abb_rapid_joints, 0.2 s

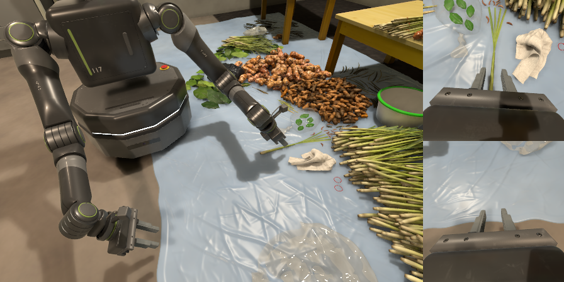R joints 50 0 38 42 -74 104, 671 -15 95, 11 62 -78, 99 -17 0, 35. L joints 7 34 86 -2 -91 -94, 438 563 55, 2 59 -81, 100 -4 0, 34. Torso joints 12. Camera 989 112 708, -71 18 -68, 33 94 -9
T_ROB_R: MoveAbsJ [49.6,-0.4,38.5,42.4,-73.8,103.7], vmax, fine, tool0;
T_ROB_R: g_MoveTo 34.5;
T_ROB_L: MoveAbsJ [7.0,33.6,86.1,-2.5,-91.1,-94.4], vmax, fine, tool0;
T_ROB_L: g_MoveTo 34.4;
Set_torso [12.0];

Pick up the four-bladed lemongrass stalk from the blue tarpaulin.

T_ROB_R: MoveAbsJ [49.6,-0.5,38.4,42.4,-73.8,103.7], vmax, fine, tool0;
T_ROB_L: MoveAbsJ [7.1,33.5,81.3,-2.6,-86.3,-94.4], vmax, fine, tool0;
